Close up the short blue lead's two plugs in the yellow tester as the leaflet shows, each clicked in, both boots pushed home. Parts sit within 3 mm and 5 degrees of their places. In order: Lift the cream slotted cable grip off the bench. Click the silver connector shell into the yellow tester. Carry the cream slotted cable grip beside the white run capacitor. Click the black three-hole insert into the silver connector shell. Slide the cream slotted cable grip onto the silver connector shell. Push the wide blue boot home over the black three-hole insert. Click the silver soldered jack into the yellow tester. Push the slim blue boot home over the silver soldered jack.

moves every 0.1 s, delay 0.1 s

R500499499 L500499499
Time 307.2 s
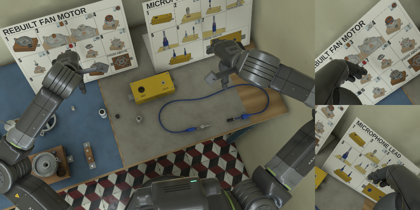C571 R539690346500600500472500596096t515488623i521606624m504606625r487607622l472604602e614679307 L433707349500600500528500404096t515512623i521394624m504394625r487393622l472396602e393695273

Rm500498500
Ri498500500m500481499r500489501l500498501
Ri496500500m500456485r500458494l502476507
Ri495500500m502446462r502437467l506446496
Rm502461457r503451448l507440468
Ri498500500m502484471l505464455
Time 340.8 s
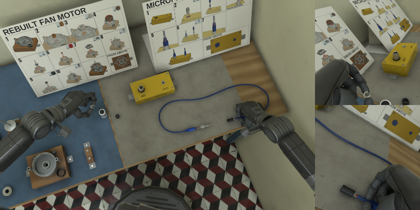C571 R576769329487599497477500597000t518536607i519555608m506543574r490540566l478539560e623708238 L437747335548587508463529411002t518466606i519443608m506455562r490457556l478458551e355708249

Rt501510493i502489492m500500497r500500497l501500498
Rt502517488i504484487
Rt503519488i504483487m500500497r500500497l501500497
Rt503520488i503483487m500500497r500500497
Rm500500497r500500497l501500497
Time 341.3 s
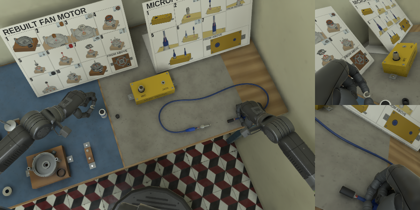C571 R576769329487599497477500597000t517537605i519552607m506543571r490540563l479539558e623708238 L437747335548587508463529411002t518466606i519443608m506455562r490457556l478458551e355708249

Rt503519488i504482487m500500497r500500497
Rm500500497r500500497l500500498
Rm500500497r500501497l500500498
R500497499e500496500
R500484499m500500497r500501498l500501498e500492499
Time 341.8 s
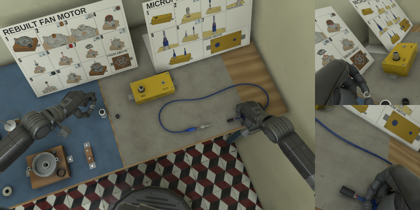C571 R576769329487599497477500597000t517538605i519552607m506543566r490540559l479539554e623708238 L437747335548587508463529411002t518466606i519443608m506455562r490457556l478458551e355708249

R498470500
R492465501502497497500
R484469503504494493500m500501499r499501499l500501499
R474474506507491489500
R466478507510488485500
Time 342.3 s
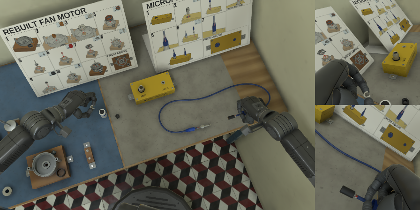C571 R573756330491600500473498596000t517538606i519552608m507544563r490541557l478540552e622703239 L437747335548587509463529411002t518466606i519443608m506455562r490457556l478458551e355708249

R463480507511486483500m500501500r500502499l500501499e489485523
R462480508511486483500e486483526
R462481507511486483500e484485527
R462482507511486484500e482485527
R462483507512486484500
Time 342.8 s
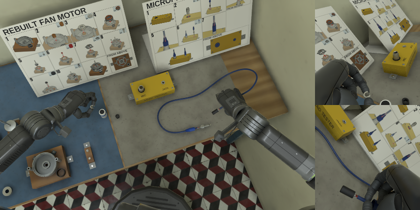C571 R554745335519596520449492586000t517538606i519552608m507545563r490543556l478542550e616696252 L437748335548587508463529411002t518466606i519443608m506455562r490457556l478458551e355708249

R463484508512486484500
R462485508511486483500
R461486508511486483500
R460489508512486484500e471487526
R461491508513485486500e473490522
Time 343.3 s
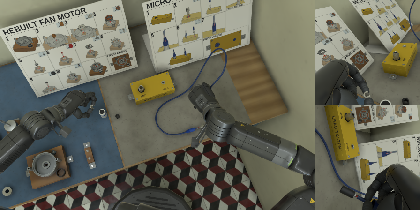C571 R536738341537582543429495570000t517538606i519552608m507545563r490543556l478542550e603689267 L437747335548587508463529411002t518466606i519443608m506455562r490457556l478458551e355709249

R461493508514484491500e479498518
R462495508515483495500
R461498509515482496500
R460498510516481496500
R459501510516481497500
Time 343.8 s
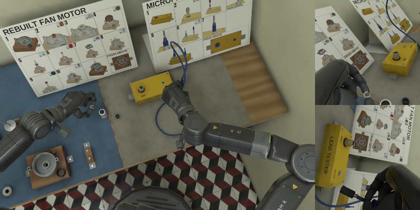C571 R512733348532558575409496542000t517538606i519552608m507545563r490543556l478542550e592689277 L437748335548587508463529411002t518466606i519443608m506455562r490457556l478458551e355709249

R458502510516481497500e482520516
R458503510516481496500e482520515
R459503510516482496500e482523514
R463505510515483497500e484526512
R469506509513485498500
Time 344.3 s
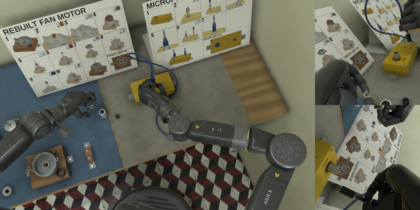C571 R488734355506531595400496508000t517538606i519552608m507545563r490543556l478542550e583699285 L437747335548587508463529411002t518466606i519443608m506455562r490457556l478458551e355709249

R483508505507491499500
R494509501
R500505499
hold
R501499499
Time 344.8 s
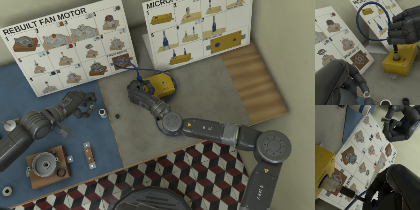C571 R479737357493520598400498493000t517538606i519552608m507545563r490543556l478542550e579708288 L437748335548587508463529411002t518466606i519443608m506455562r490457556l478458551e355709249

hold
R501500499501500500500
R501501499503500502500
R502503500504500503500
R502505500502500503500
R501505499
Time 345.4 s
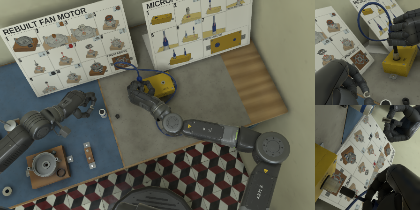C571 R479738358493517598400496493000t517538606i519552608m507545563r490543556l478542550e579713288 L437748335548587508463529411002t518466606i519443608m506455562r490457556l478458551e355709249

R501504499
R501505499
R501507499498500500500
R501508499496500500500
R501509499495500499500
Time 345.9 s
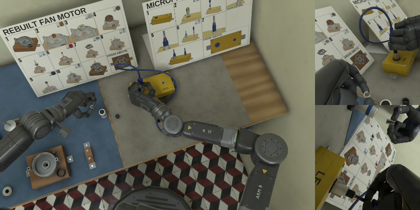C571 R479742358493517598400495493000t517538606i519552608m507545563r490543556l478542550e579717287 L437747335548587508463529411002t518466606i519443608m506455562r490457556l478458551e355709249

R501510499494499499500
R500509499494499500500
R501510498494500500500
R501508498496500500500
R501506498
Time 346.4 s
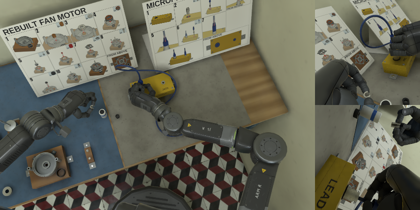C571 R479747358492527596400495493000t517538606i519552608m507545563r490543556l478542550e579715288 L437747335548587508463529411002t518466606i519443608m506455562r490457556l478458551e355708249

R501507498t504519488i504482485
R501509498
R501511498
R502513498
hold
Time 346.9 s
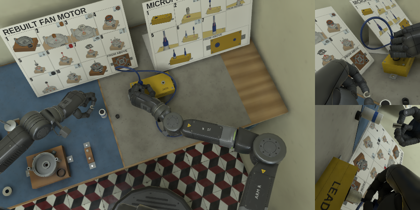C571 R479749358492528596400494493000t516538606i519552608m507545563r490543556l478542550e578716288 L437747335548587509463529411002t518466606i519443608m506455562r490457556l478458551e355708249

hold
hold
R502506499
R502502499t505515491i503485489
R502501499t502505497i501494497
Rt500499500i500501500
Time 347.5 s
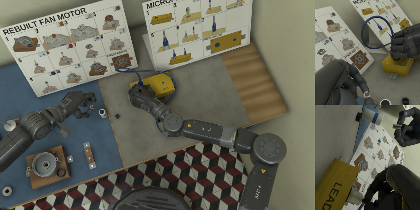C571 R479749357492529595400494493000t514538606i519552608m507545563r490543556l478542550e579716288 L437748335548587508463529411002t518466606i519443608m506455562r490457556l478458551e355708249

Rt500499500
Rt500498500i500502500
Rt500497500i500502500
Rt501494502i499507500m500499502r500499501l500499501
Rt502490501i498515499m500499505r500499502l501497503
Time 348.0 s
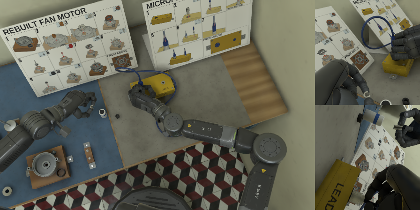C571 R479750357492529595400495493000t514536605i519554608m507545563r490543556l478542550e579716287 L437748335548587508463529411002t518466606i519443608m506455562r490457556l478458551e355709249

Rt502492501i498512499m500498507r500498506l500499504
Rt502497500i499505500m500499507r500499504l501499503
Rm500500506r500499507l501499505
Rr500499505l501499504
Rr500499503l500500503
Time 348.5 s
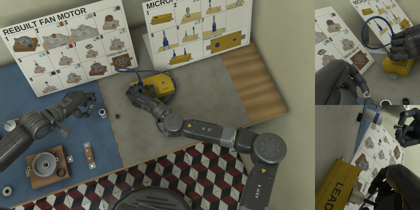C571 R480750357492529595400495493013t517527607i517567608m507543572r490541562l479539556e579716287 L437747335548587508463529411002t518466606i519443608m506455562r490457556l478458551e355708249

Rr500500502
Rr500500501l500500501
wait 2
R502498488e502494499 L511500503498494500500
R503496478m499500501e506493498 L522500508495487500500
R504486472e508488497 L529500510494484500500
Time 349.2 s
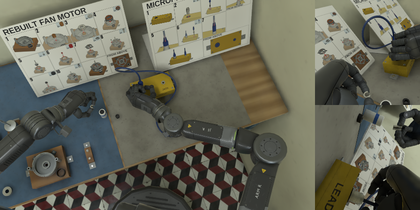C571 R480750357492529595400495493012t517528607i517567608m507544574r490540566l478539559e579715287 L437748335548587509464528411002t518466606i519443608m506455562r490457556l478458551e355708251

R505475471 L530500511494482500500
R510465477499498500500 L530499512494481500500
R519467489496496500500 L529499511494481500500
R531471505493493500500 L530499511494481500500
R540475517491491500500 L530500512494481500500
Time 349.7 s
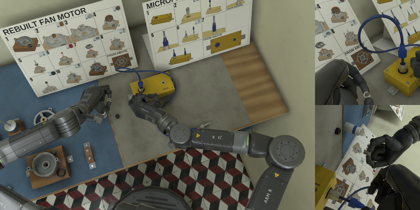C571 R484737344489531594401494491012t517528607i517567608m506543574r490540566l478539559e587703283 L453748342544589513497516401002t518466606i519443608m506455562r490457556l478458551e364700270

R545476523490489500500 L530501512493481500500
R545476525490489500500 L529500511493481500500
R545476525490489501500 L526501511495485500500e538487532
R544476524490489501500 L523501511497491500500e532490524
R532483516493493500500 L520502511499495500500e525496518
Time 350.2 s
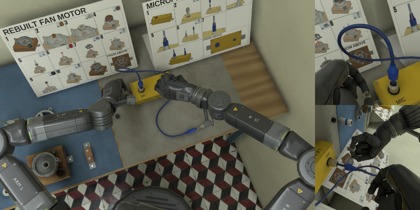C571 R506726356472546584404491473012t517528607i517567608m506543574r490540566l478539559e595679271 L468749349539591516529505404002t518466606i519443608m506455562r490457556l478458551e383694291

R514492506497497499500 L519503510e521501515
L512501507
L505500502
hold
hold
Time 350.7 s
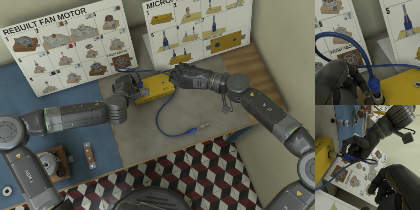C571 R515722360467552579406489467012t517528607i517567608m506543574r490540566l478539559e592673269 L476751354538591517533504406002t518466606i519443608m506455562r490457556l478458551e392693297

hold
hold
L499499499
L498499500
hold
hold
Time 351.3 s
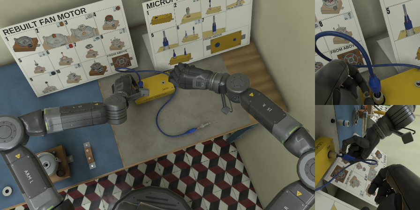C571 R514722360467552579406489467012t517528607i517567608m506543574r490540566l478539559e592673269 L476751354538591517533504406002t518466606i519443608m506455562r490457556l478458551e391693297

hold
L502499499499500501500
L503498499
L504497500
L504498501
L505499502
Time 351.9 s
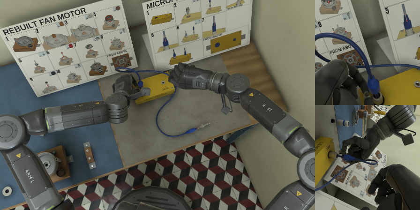C571 R514722360467552579406489467012t517528607i517567608m506543574r490540566l478539559e592673269 L476750354538591516533503406002t518466606i519443608m506455562r490457556l478458551e393693298

L505499502
L504499501
L504499501
hold
hold
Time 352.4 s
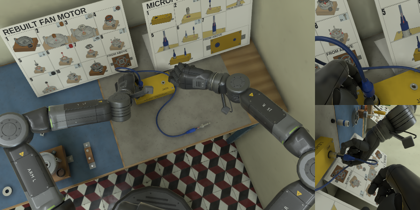C571 R514722360467552579406489467012t517528607i517567608m506543574r490540566l478539559e592673269 L479751355538591516533503406002t518466606i519443608m506455562r490457556l478458551e395693299

hold
L501498500
L502498501
L503499501
L503499500
L502500500
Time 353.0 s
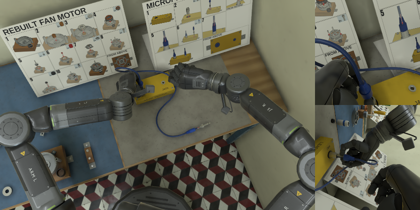C571 R514722360467552579406489467012t517528607i517567608m506543574r490540566l478539559e592673269 L480751356538591516533503406002t518466606i519443608m506455562r490457556l478458551e396693300

L500501499
L500503499
L500505499
hold
hold
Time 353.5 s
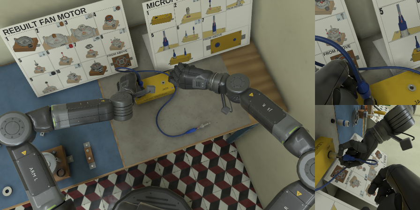C571 R514722360467552579406489467012t517528607i517567608m506543574r490540566l478539559e592673269 L480752356538591516533503406002t518466606i519443608m506455562r490457556l478458551e396694300

hold
hold
Lt501494498i502508496
Lt500498499i500503498
Lt500501500i499500500
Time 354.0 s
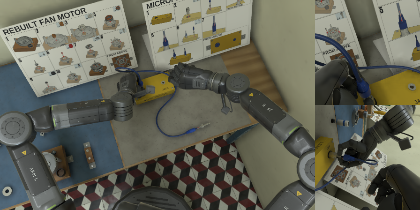C571 R514722360467552579406489467012t517528607i517567608m506543574r490540566l478539559e592673269 L480752356538591516533503406002t518466606i519443608m506455562r490457556l478458551e396694300

Lt500502500i499498500
Lt500502500i500498500
Lt500503500i500497499
Lt500506501i500493500m500501502r500501501l500501501
Lt499509500i499489500m500501506r500502504
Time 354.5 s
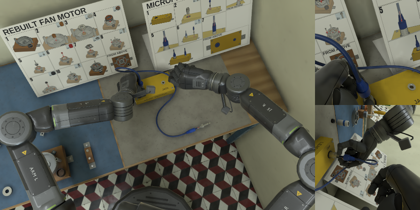C571 R514722360467552579406489467012t517528607i517567608m506543574r490540566l478539559e592673269 L480752356538591516533503406007t518469606i518440607m506455562r490457556l478458551e396694300

Lt499506500r500501503l501502505
Li499495500m500500506r500501506l501501504
Lm500500506r500501505l501502504
Lr500501505l501501503
Lm500500503r500500502
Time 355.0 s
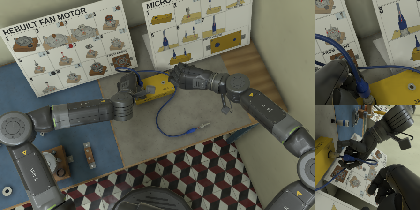C571 R514722360467552579406489467012t517528607i517567608m506543574r490540566l478539559e592673269 L480752356538591516533503406019t517477606i517430608m506456572r490460564l479461557e396694300

Lr500500502
Ll500500501
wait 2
L500492499l500499501
L499486498
L499483498
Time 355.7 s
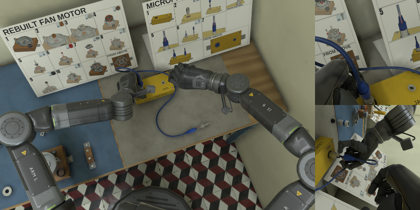C571 R514722360467552579406489467012t517528607i517567608m506543574r490540566l478539559e592673269 L480751356538591516533503406019t517477606i517430608m506456574r490460566l479461559e396694300

L500483499
L500483499e501491498
L500485499e501491498
L500490499e501495499
L500496499e501498500
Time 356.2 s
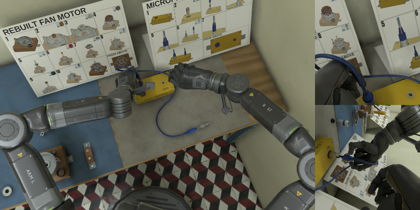C571 R514722360467552579406489467012t517528607i517567608m506543574r490540566l478539559e592673269 L480743356538591516533503406019t517477606i517430608m506456574r490460566l479461560e396689298

hold
Lt500497500i500503500
Lt500495500i500505500
hold
Li501505500
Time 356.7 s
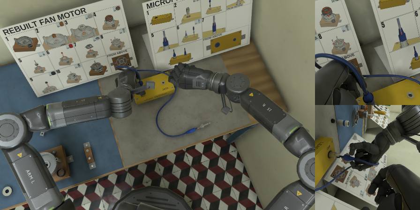C571 R514722360467552579406489467012t517528607i517567608m506543574r490540566l478539559e592673269 L480743356538591516533503406014t517473607i517433608m506456574r490460566l479461560e396689298

Li501505500
Lt501498500i501505500
Lt500497500i500505500
Lt500496500i500505500
Lt500496500i500505500
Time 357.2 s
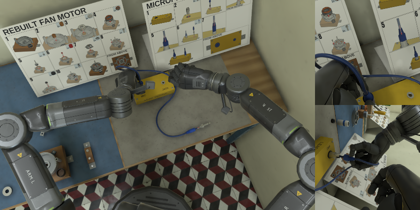C571 R514722360467552579406489467012t517528607i517567608m506543574r490540566l478539559e592673269 L480743356538591516533503406006t517469607i518440608m506456574r490460566l479461560e396689298

Lt500497500i500505500
Lt500497500i500500499
Lt501499498i501503498r500500499
Lt501495496i501507496m500500497r500500497l500500497
Lt501492495i502510495
L500499498m500500497r500500497l501500497
L500506498t501492496i502510495m500500497r500500497l501499498
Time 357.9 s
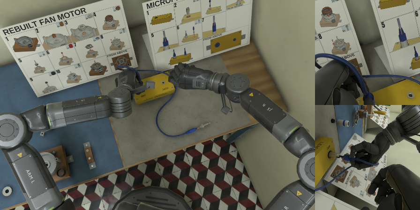C571 R514722360467552579406489467012t517528607i517567608m506543574r490540566l478539559e592673269 L480743356538591516533503406002t518466606i518443608m507456572r490460564l479461558e396689298

L501513499t500492496m500500497r500500497l501499498
L501517499m500500497r500500497l500500498
L500516498m500500497r500500497l500500498
L500514498
L501512498m500500497r499499498l500499498
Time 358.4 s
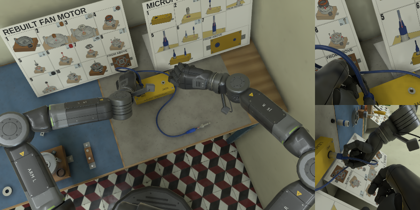C571 R514722360467552579406489467012t517528607i517567608m506543574r490540566l478539559e592673269 L480748356538591516533503406001t518466606i519443608m507456568r491460560l479460554e396692299

L500511498
L500514498
R500500500 L500514499t500493497m500499498r500499499l500499499
hold
hold
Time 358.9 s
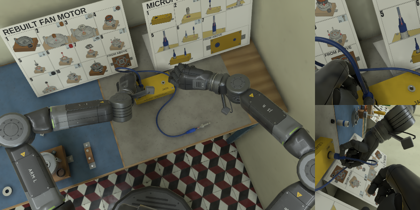C571 R514721359467551579406489467012t517528607i517567608m506543574r490540566l478539559e592673269 L480751356538591518533504406001t519465605i519442607m507456564r490459557l478459552e396694300

Lt500492498r500499499
hold
L500508499
L500504498t500494498i501508497e501496500
Lt500498499i500503499e501496500
L500504498t500501500i500499500
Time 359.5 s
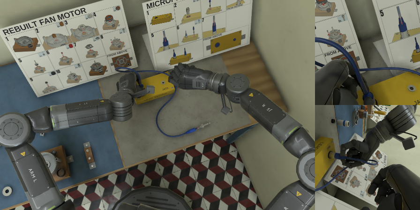C571 R514722360467552579406489467012t517528607i517567608m506543574r490540566l478539559e592674270 L480751356538591517533504406002t518465605i519443607m507455563r490458556l478458551e396693300

Lt500502500i500499500
L500503499t500503500i500498500
Lt500503501i500497501
Lt499507501i499492501m500501502r500501502l500501501
Lt498509501i498487502m500501506r500503503l500500503
Lt498512503i497487502m500502507r500501506l500501504
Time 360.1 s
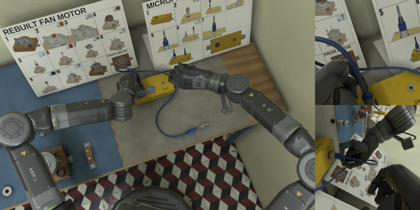C571 R514722360467552579406489467012t517528607i517567608m506543574r490540566l478539559e592673269 L480751356538591516533503406009t518471604i519438606m507456564r490459557l478459552e396693300

Lt499504502m500501507r500500504
Lt500500501i499500500m500500505r500501503l501503504
Li500503500m500499504r500500502l501502503
Lr500500502l501501503
Lt500499500r500500502
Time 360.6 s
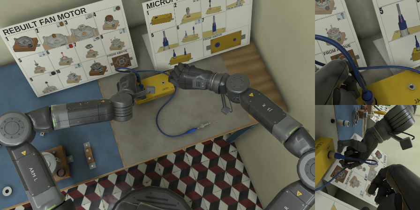C571 R514722360467551579406489467012t517528607i517567608m506543574r490540566l478539559e592673269 L480752356538591516533503406018t517476606i517430608m507456573r490460563l479461558e396693300

Lr500500502
Ll500500501
hold
R504499498i500499500 L498498498r500500501
R522498495501499502500 L487495494
R542497492503498504500 L476491490
R553498490504497506500 L471488482
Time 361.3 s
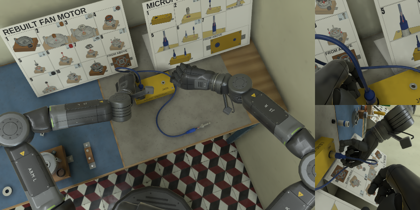C571 R518721359466551579406489467012t517528607i517566608m506543574r490540566l478539559e595674267 L478751355538591516533503406017t517475606i517430608m507456574r490460566l479461560e394693298

R554499490504497506500e534530478 L473488474
R553501491504498505500 L488492467
R551505491503498504500 L508497463t500497500i500503500e501494499
R548512492502499503500 L527502468499502503500t501495500i501505500e521490514
R543519492e514523487 L540506476498504505500i501505500e537489524
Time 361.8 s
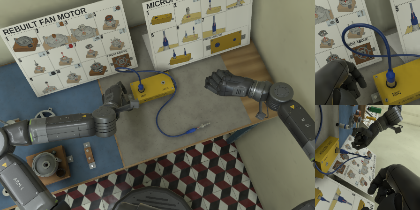C571 R543721355459542581409483462012t517528607i517566608m506543574r490540566l478539559e611687255 L468747343538591517533503406017t517475606i517430608m507456574r490460566l479461560e383692291

R526515495 L547508482497505506500t500497500
L549508484498505506500
R499498500 L548507484498505506500t499502499i500502499e556494522
R498498499 L546508485498505506500t500499498i501505498m500500498r500499498l500499499e556494517
L547507485498505506500t500501500i500501500m499500500r500499500l500499500
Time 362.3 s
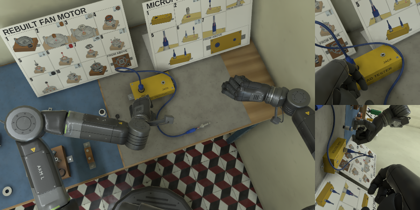C571 R558727352457540581410481461012t517528607i517566608m506543574r490540566l478539559e615693251 L491751331530595511526503403009t518470606i518436608m507456574r490460566l479461560e409688304

L549508485498505506500t500497499i500502499m500500499r500500499l500500499
L549508485498505506500t500500501i499497501m500500501r500500501l500500501e556504506
L548508485498505505500t500500501e555503501
L548508484498505505500e555503497
L544507485498505505500
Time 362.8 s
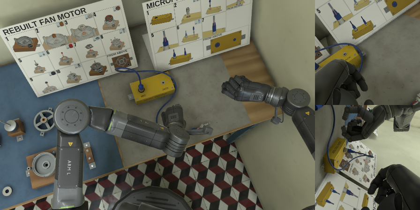C571 R558727352457540581410481462012t517528607i517566608m506543574r490540566l478539559e615693251 L519756323519598504516501401008t517470606i518437607m506456574r490460566l479461560e439688308

L527504491499503503500
hold
hold
hold
L499499499
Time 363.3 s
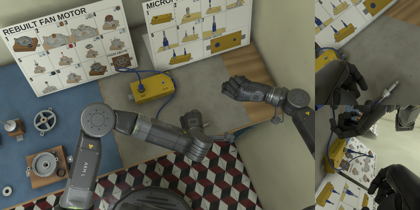C571 R558727352457540581410481462012t517528607i517566608m506543574r490540566l478539559e615693251 L531758319514599502511500401009t517470606i518436608m506456574r490459566l478461560e452689307

hold
L500504499
L501514500500499500500e505519503
L502519500500498500500e505529505
L502517499e503526504
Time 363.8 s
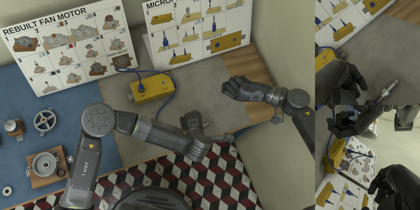C571 R558727352457540581410481462012t517528607i517566608m506543574r490540566l478539559e615693251 L532761319513599502512500401009t517470606i518436608m506456574r490459566l478461560e453693307

L502513499e503519502
L501512499e503517501
L500509499e502514501
hold
L499500500
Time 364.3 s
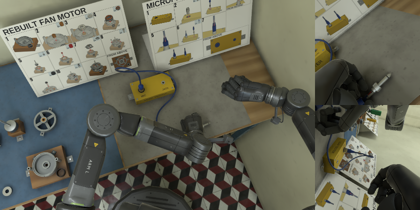C571 R558727352457540581410481462012t517528607i517566608m506543574r490540566l478539559e615693251 L533769319513599502513500401009t517470606i518436608m506456574r490459566l478461560e454703308

hold
Lt500495500i500505500
hold
Li501505500
Li501505500
